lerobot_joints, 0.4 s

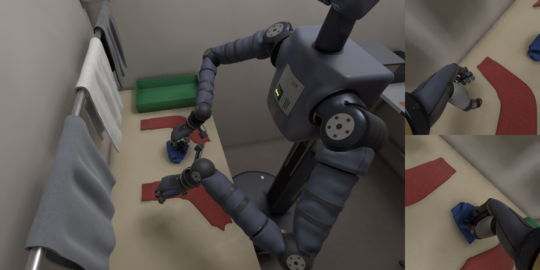R joints 53 39 -90 112 17 -71 83, 475 -107 841, 0 1 -100, 100 6 0, 6, tips 15 38 123, 21 59 126, 4 59 125, -13 59 122, -28 62 110. L joints 29 37 -43 114 25 -77 38, 515 150 914, 0 0 -100, -98 21 0, 52, tips 15 -13 124, 21 -80 125, 4 -80 125, -13 -81 122, -27 -82 109. Torso joints 765. Base. Camera 463 497 1636, -9 -64 -76, -99 14 0
{"right_j1.pos": 53.0, "right_j2.pos": 39.5, "right_j3.pos": -90.4, "right_j4.pos": 112.2, "right_j5.pos": 16.6, "right_j6.pos": -71.2, "right_j7.pos": 83.1, "right_grip.pos": 6, "right_thumb_x.pos": 15.0, "right_thumb_y.pos": 38.0, "right_thumb_z.pos": 123.4, "right_index_x.pos": 21.2, "right_index_y.pos": 59.1, "right_index_z.pos": 126.0, "right_middle_x.pos": 4.1, "right_middle_y.pos": 59.1, "right_middle_z.pos": 124.7, "right_ring_x.pos": -12.7, "right_ring_y.pos": 58.8, "right_ring_z.pos": 121.6, "right_little_x.pos": -28.1, "right_little_y.pos": 61.8, "right_little_z.pos": 109.8, "left_j1.pos": 29.2, "left_j2.pos": 37.1, "left_j3.pos": -43.5, "left_j4.pos": 114.2, "left_j5.pos": 25.5, "left_j6.pos": -76.6, "left_j7.pos": 38.5, "left_grip.pos": 54, "left_thumb_x.pos": 15.2, "left_thumb_y.pos": -13.4, "left_thumb_z.pos": 124.4, "left_index_x.pos": 21.0, "left_index_y.pos": -80.5, "left_index_z.pos": 125.5, "left_middle_x.pos": 3.7, "left_middle_y.pos": -80.0, "left_middle_z.pos": 125.3, "left_ring_x.pos": -12.6, "left_ring_y.pos": -80.6, "left_ring_z.pos": 122.0, "left_little_x.pos": -27.4, "left_little_y.pos": -82.4, "left_little_z.pos": 108.9, "t1.pos": 765.2, "forward.pos": 0.0, "left.pos": 0.0, "turn_left.pos": 0.0}

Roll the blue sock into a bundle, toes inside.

{"right_j1.pos": 53.0, "right_j2.pos": 39.4, "right_j3.pos": -90.4, "right_j4.pos": 112.2, "right_j5.pos": 16.6, "right_j6.pos": -71.2, "right_j7.pos": 83.1, "right_grip.pos": 21, "right_thumb_x.pos": 14.8, "right_thumb_y.pos": 29.7, "right_thumb_z.pos": 124.0, "right_index_x.pos": 20.3, "right_index_y.pos": 66.9, "right_index_z.pos": 124.0, "right_middle_x.pos": 4.0, "right_middle_y.pos": 63.7, "right_middle_z.pos": 125.0, "right_ring_x.pos": -12.7, "right_ring_y.pos": 63.8, "right_ring_z.pos": 121.6, "right_little_x.pos": -27.6, "right_little_y.pos": 66.0, "right_little_z.pos": 108.8, "left_j1.pos": 29.2, "left_j2.pos": 37.1, "left_j3.pos": -43.5, "left_j4.pos": 114.2, "left_j5.pos": 25.5, "left_j6.pos": -76.6, "left_j7.pos": 38.5, "left_grip.pos": 54, "left_thumb_x.pos": 15.3, "left_thumb_y.pos": -13.7, "left_thumb_z.pos": 124.3, "left_index_x.pos": 21.0, "left_index_y.pos": -80.6, "left_index_z.pos": 125.5, "left_middle_x.pos": 3.8, "left_middle_y.pos": -80.1, "left_middle_z.pos": 125.3, "left_ring_x.pos": -12.7, "left_ring_y.pos": -80.8, "left_ring_z.pos": 122.0, "left_little_x.pos": -27.2, "left_little_y.pos": -81.7, "left_little_z.pos": 108.7, "t1.pos": 765.2, "forward.pos": 0.0, "left.pos": 0.0, "turn_left.pos": 0.0}
